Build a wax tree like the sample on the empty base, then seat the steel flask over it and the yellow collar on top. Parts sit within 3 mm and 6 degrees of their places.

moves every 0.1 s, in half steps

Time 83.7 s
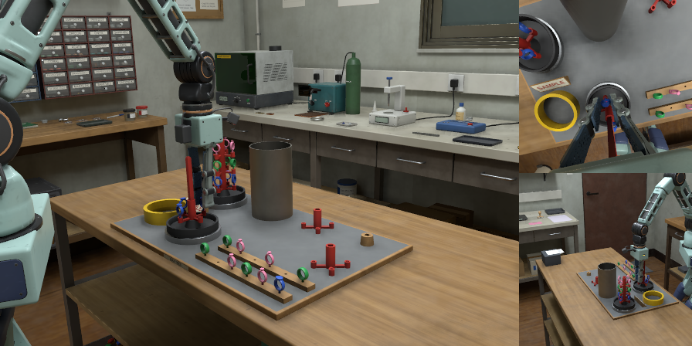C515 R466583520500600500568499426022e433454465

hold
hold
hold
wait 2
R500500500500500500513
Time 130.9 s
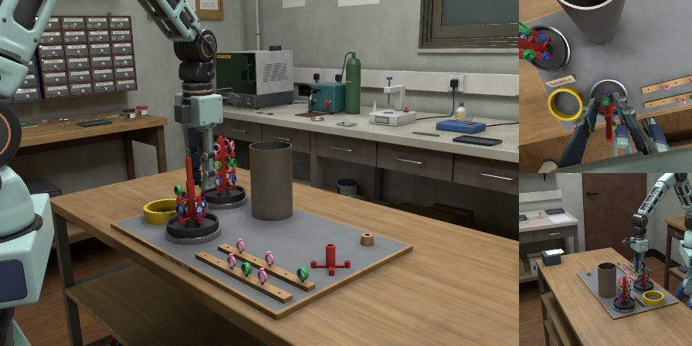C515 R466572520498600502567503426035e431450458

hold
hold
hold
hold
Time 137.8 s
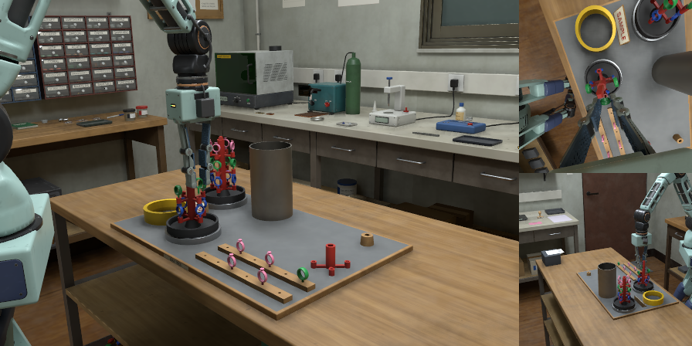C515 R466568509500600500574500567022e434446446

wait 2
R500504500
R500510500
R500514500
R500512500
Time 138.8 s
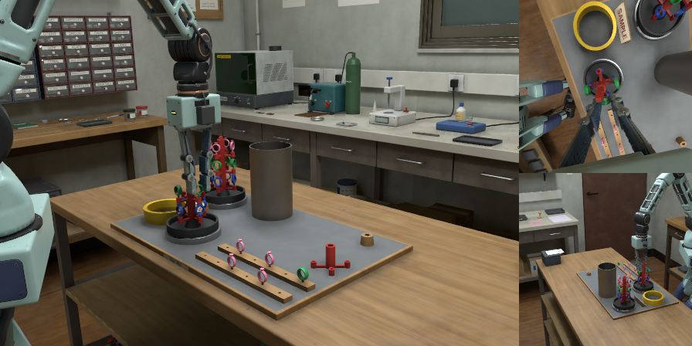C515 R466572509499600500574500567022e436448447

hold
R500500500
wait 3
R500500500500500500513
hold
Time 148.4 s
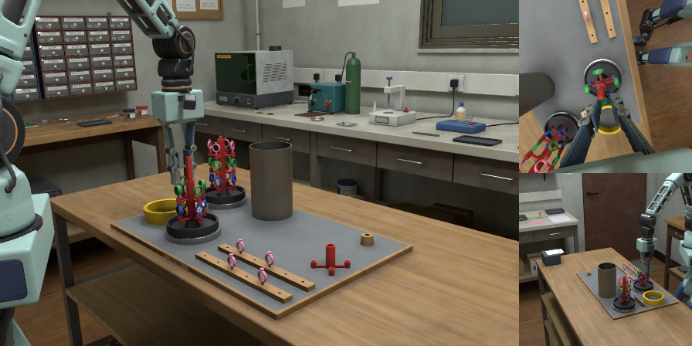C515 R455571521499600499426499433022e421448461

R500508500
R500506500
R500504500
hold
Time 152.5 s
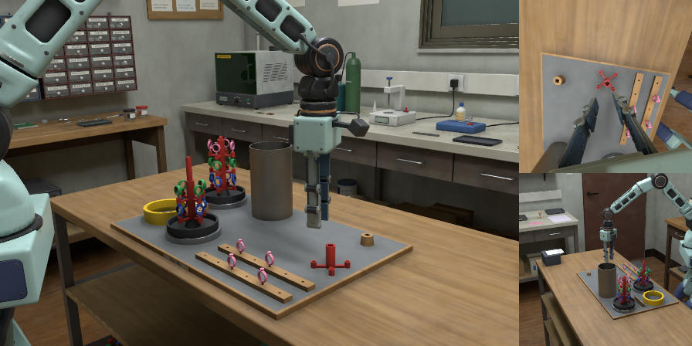C515 R527579473500600501460501408035e458462447

R527528473
R510524488
R503512497
hold
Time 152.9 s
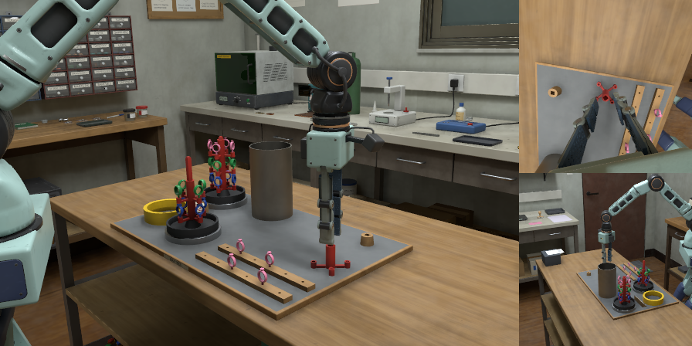C515 R531584469500600501461501408035e461464446

hold
R499500502
hold
hold
hold
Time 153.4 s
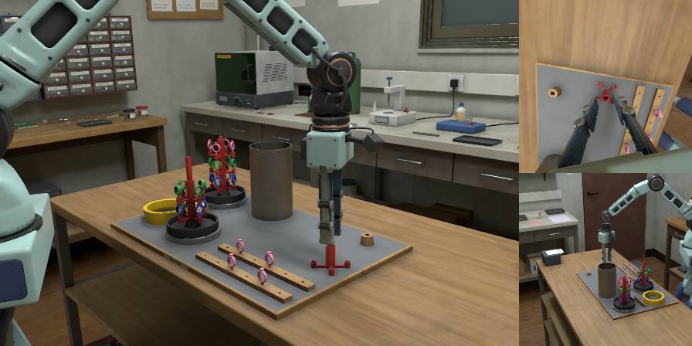C515 R531584469501600501461501408035e461464446

R500512500
R500526500
R500538500
R500538500
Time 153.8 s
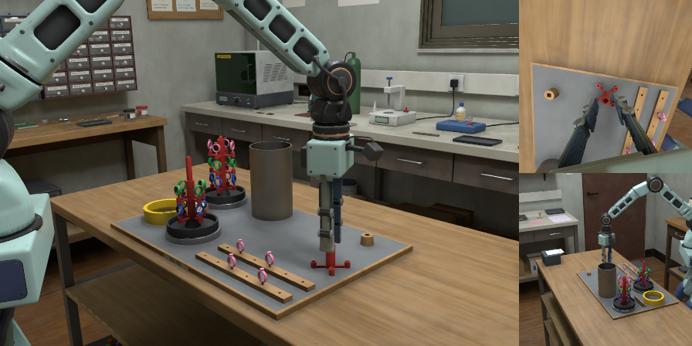C515 R531589469501600501461501408035e463467446

R498530499
R500518500
R500508500
hold
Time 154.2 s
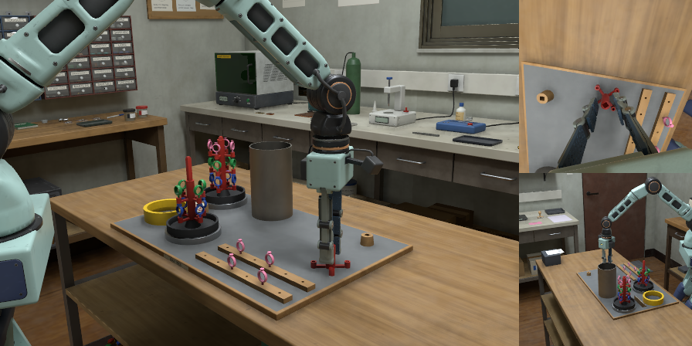C515 R531593469501600501461501408035e465469447

hold
R500500500500500500482
hold
hold
hold
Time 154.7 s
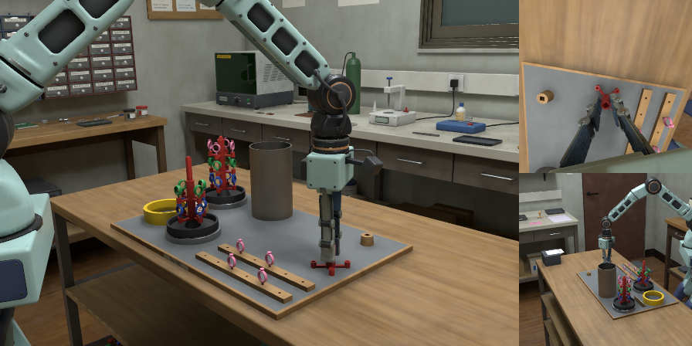C515 R531593469501600501461501408018e465469447

hold
R500500500500500500497
hold
R500500500500500500496
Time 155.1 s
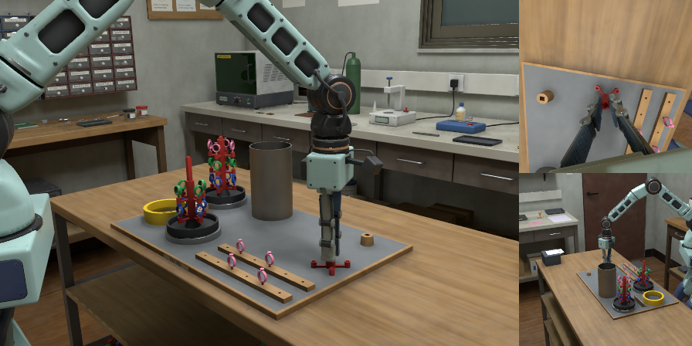C515 R531593469501600501461501408017e465469447

R500500500500500500509
hold
hold
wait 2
R498486501
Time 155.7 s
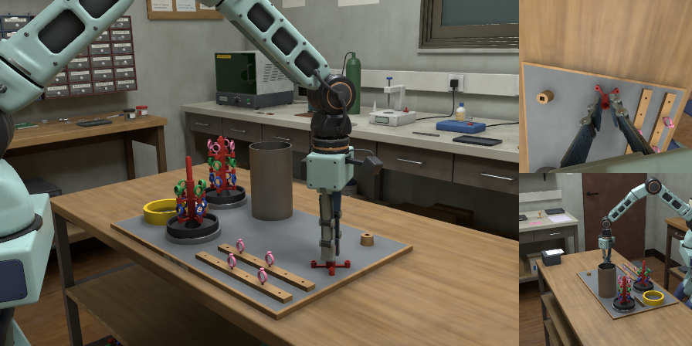C515 R531593469501600501461501408017e465469447

R489470507
R466452521500504500500
R442442539499512502500
R424436550499522502500
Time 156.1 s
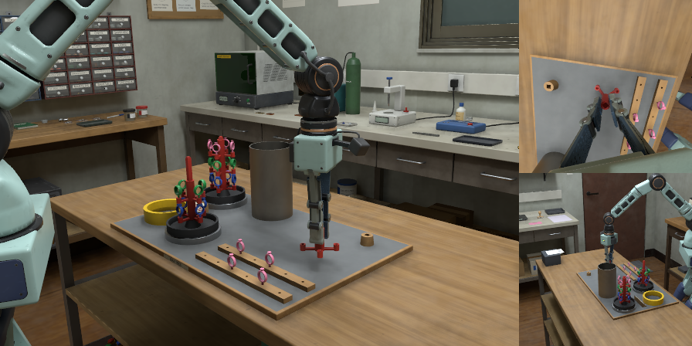C515 R524584473501600501457501410017e458462448

R414436557499530502500
R411436559499532502500
R411436561499534502500
R411434561499534502500
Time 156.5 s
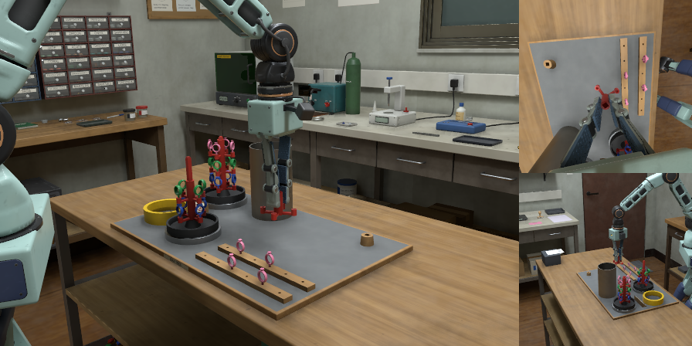C515 R505570486501600501437501422017e440451451

R409436560499534502500
R411436561500534500500
R411436559500534500500
R411436559499534502500
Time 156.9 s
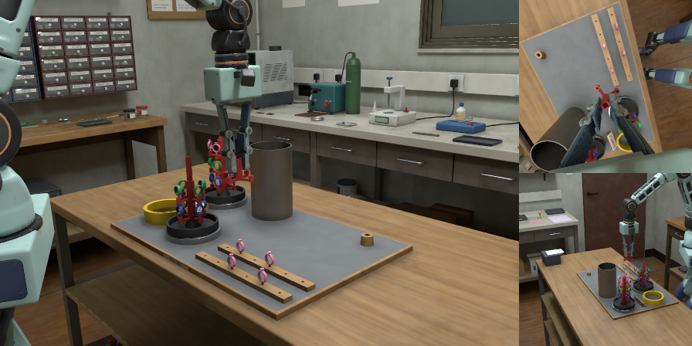C515 R485556499501600501420501441017e425444449

R413438559499534502500
R420444555501530502500
R427450549501524502500
R440466540500514500500
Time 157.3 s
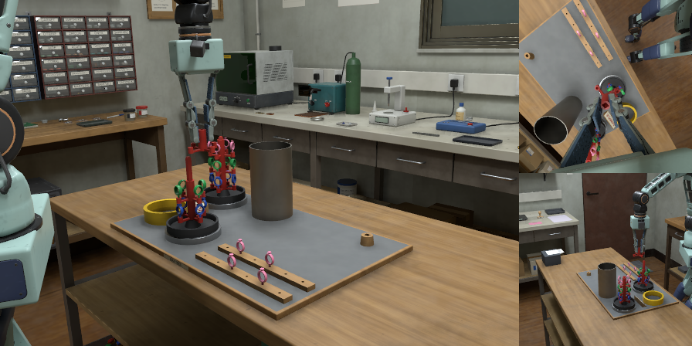C515 R467544510501600501409501460017e416441446

R455482532500506500500
R471500518
R489510509
R498510501
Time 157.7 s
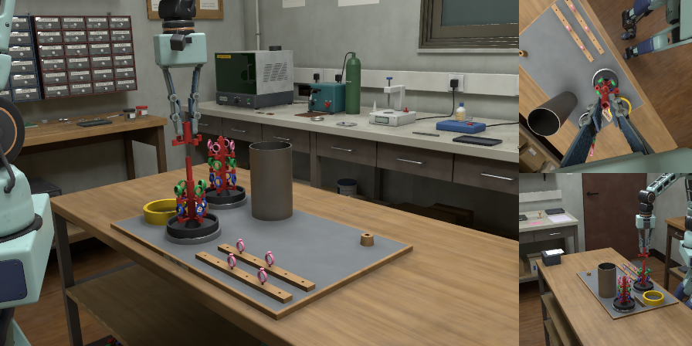C515 R460542515501600500408501462017e414441446

R500504500
hold
hold
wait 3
R500508500
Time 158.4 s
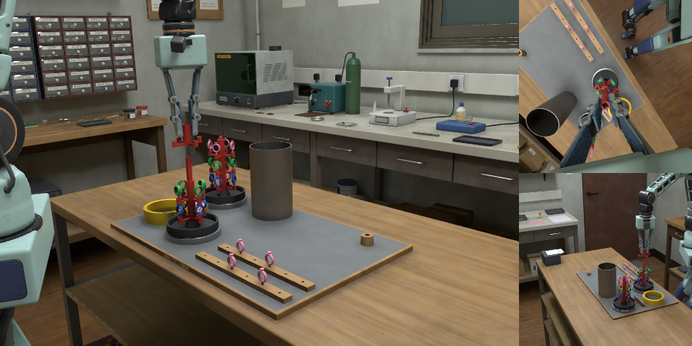C515 R460543515501600501408501462017e414441446

R500516500
R500522500
R500522500500502500500
R500520500
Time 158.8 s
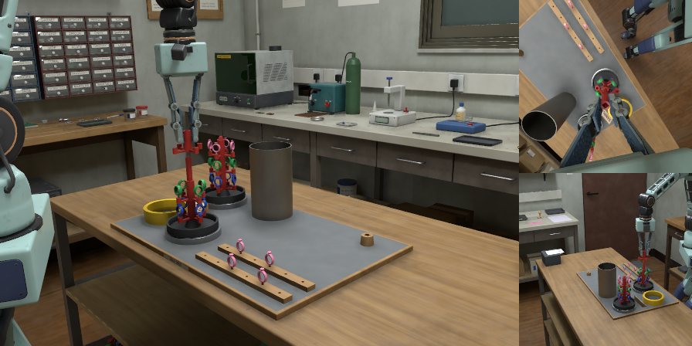C515 R460547515500600500407501462017e415441448

R500516500
R500512500
R500510500
R500508500
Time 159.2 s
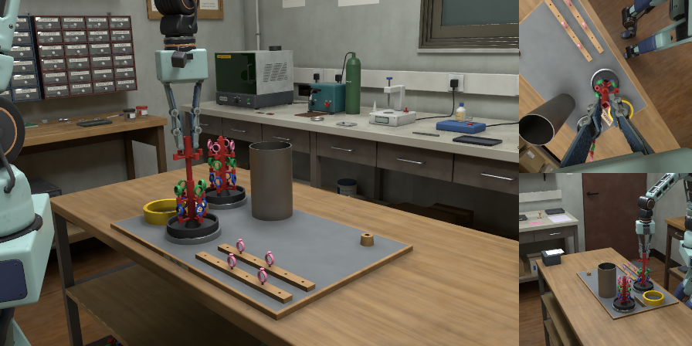C515 R460550515500600500407501463017e415442449

R500506500
R500504500
hold
hold
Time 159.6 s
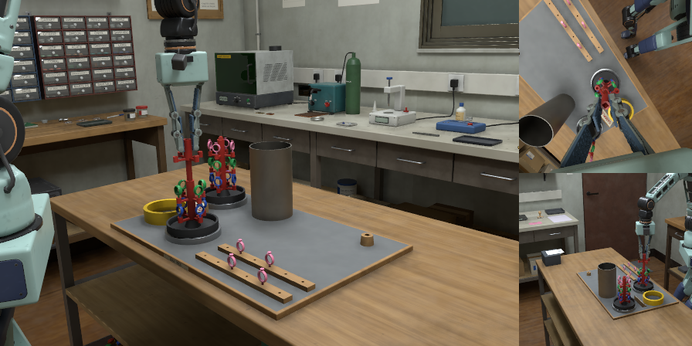C515 R460551515500600500407501463017e416442449

hold
R500502500
R500506500
R500512500
R500516500
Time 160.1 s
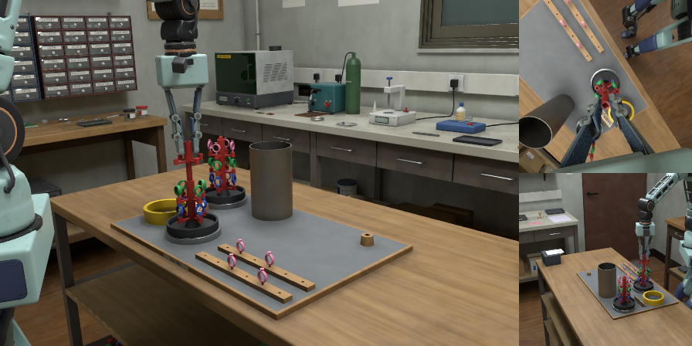C515 R460553515500600500407501463017e416442450

R500518500
R499518502
R499518502
R500518500
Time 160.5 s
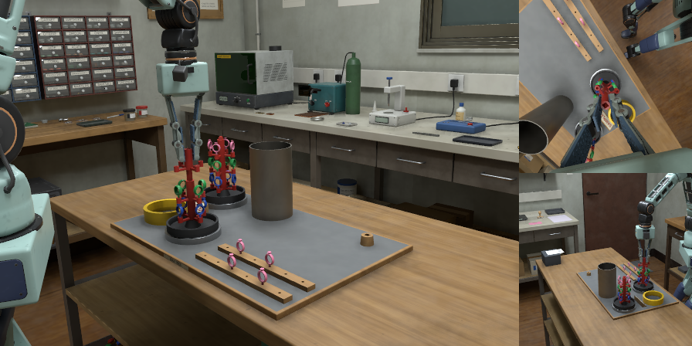C515 R460557515500600500407500463017e417443451

R500516500
R500514500
R500512500
R500512500
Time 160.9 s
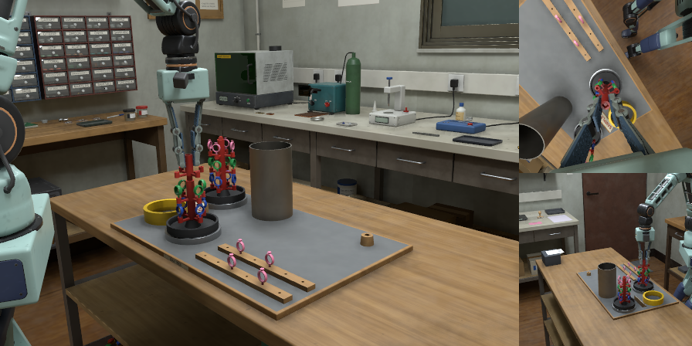C515 R460560515500600500407501463017e418444453

R500510500
R500510500
R500508500
R500506500
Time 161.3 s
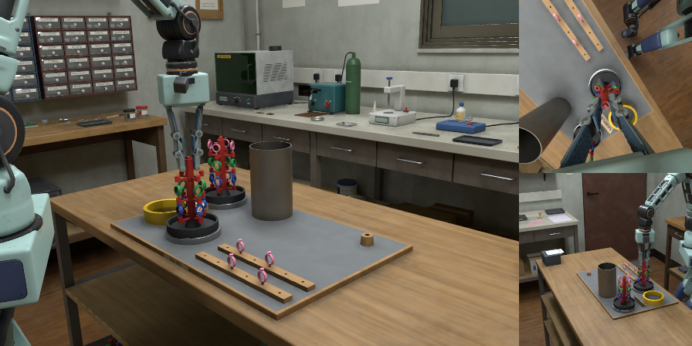C515 R460562515500600500407501463017e418444454

R500504500
R500504500
hold
R500502500
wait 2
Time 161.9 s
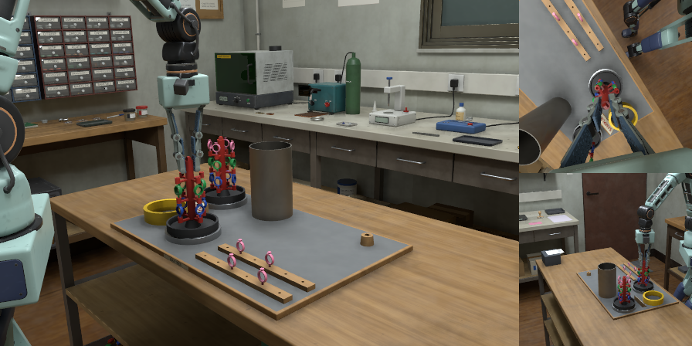C515 R460562515500600501407501463017e418444454

hold
R500500500500500500516
hold
hold
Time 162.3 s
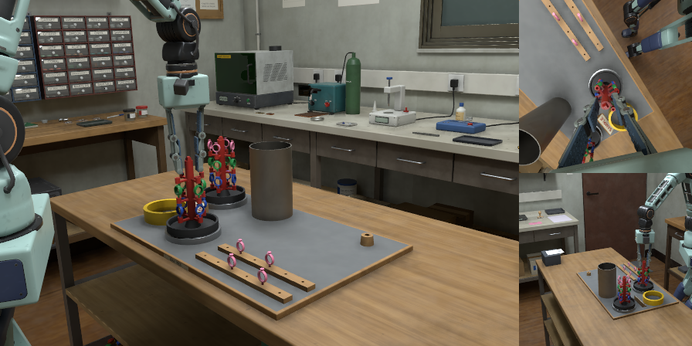C515 R460562515500600501407501463034e418444454

hold
hold
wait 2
R500484500
R500464500
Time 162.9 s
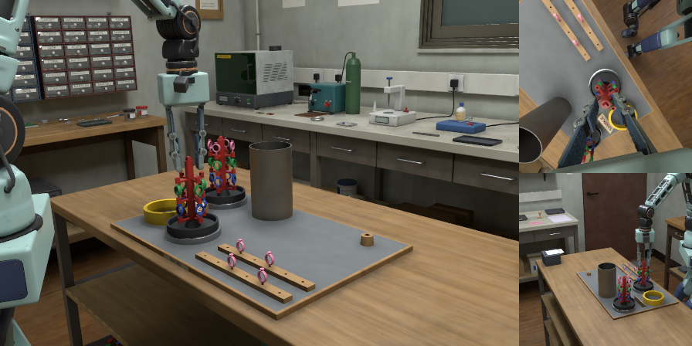C515 R460560515501600501407501463034e418444453

R501436498500498500500
R504422495500492500495
R519428479500474500500
R533448460500456500500
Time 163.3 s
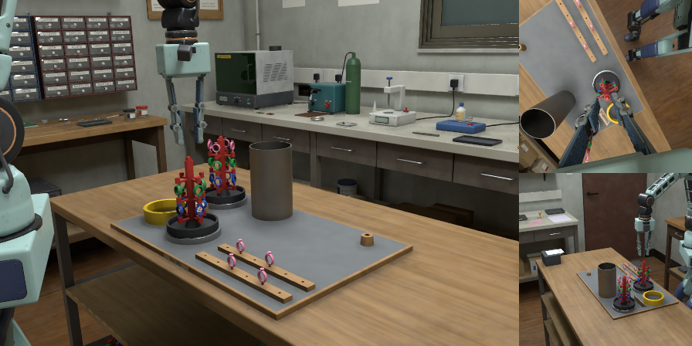C515 R463545512501600501413501451029e415441447

R544470451499446502500
R545484447498440501500
R545492447498436499500
R544496444500436500500
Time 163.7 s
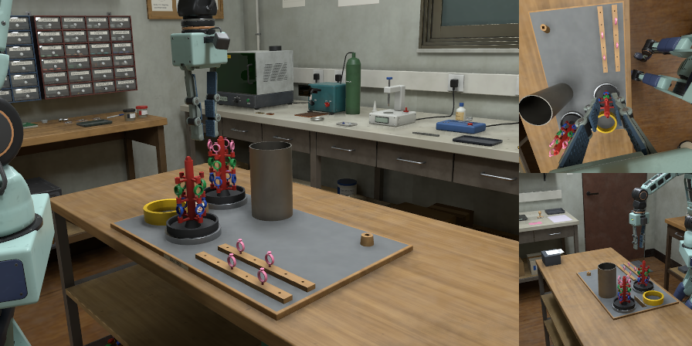C515 R473542500500600501443501418029e416440441

R544498444500438500500
R546500445498436499500
R545504447498436499500
R545506449500436500500
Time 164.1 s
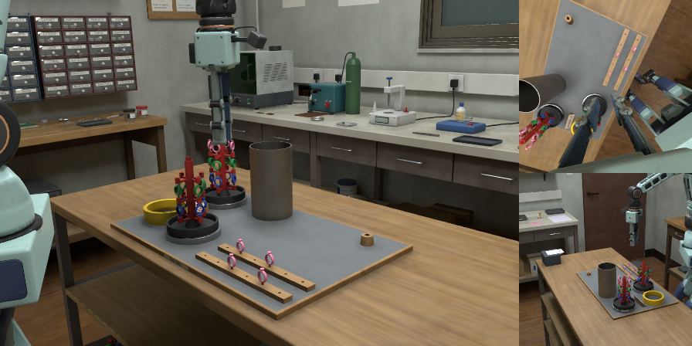C515 R483542489500600501487501401029e418440439

R539518453500438500500
R531532461498440499500
R517552478498440499500
R507564492500438500500
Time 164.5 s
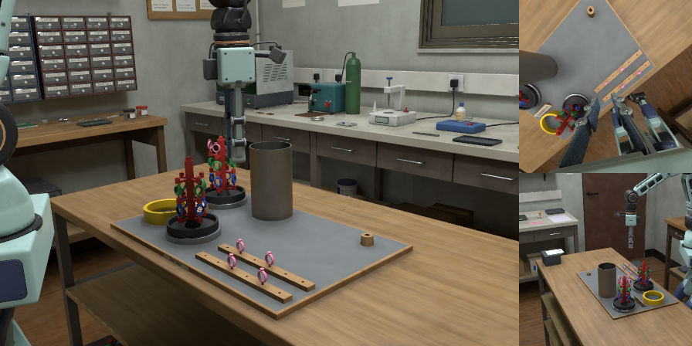C515 R488551482500600500532500405029e422441439

R500572500501436498500
R500578500501440498500
R500594500500456500500
R500606500500472500500
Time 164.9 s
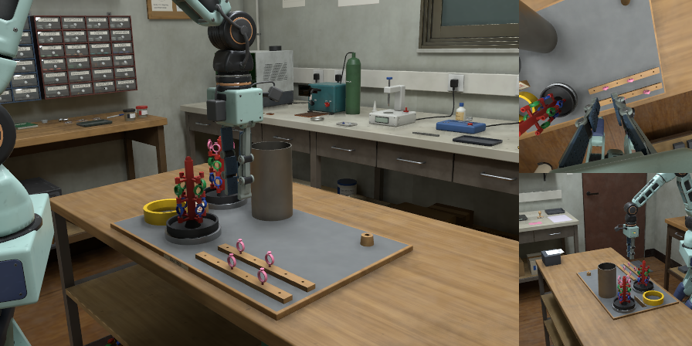C515 R488570482500600500565501424029e430444443

R500600500501486498500
R498582499501496498500
R498558499
R498536499
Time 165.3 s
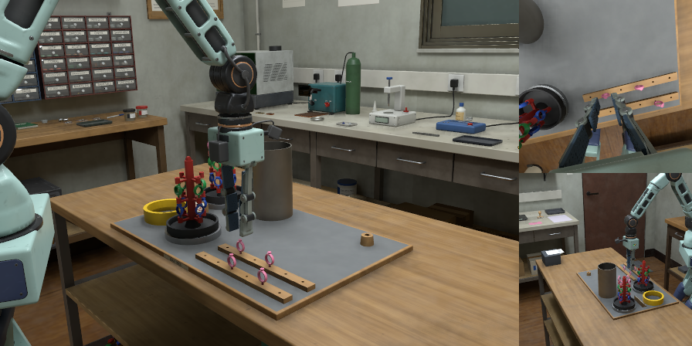C515 R488586482500600500568500427029e439450449

R500514500
hold
hold
R500500500
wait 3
